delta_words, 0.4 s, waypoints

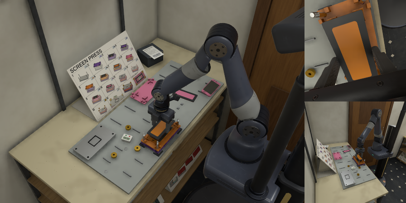R 33 1058 899, 0 100 0, 80 0 -59, 65. Base. Camera 1153, 0 71 71, 100 1 0

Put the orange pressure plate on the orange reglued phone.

R right 1 down 18 near 1 tipaway 0 close 4 B500500500
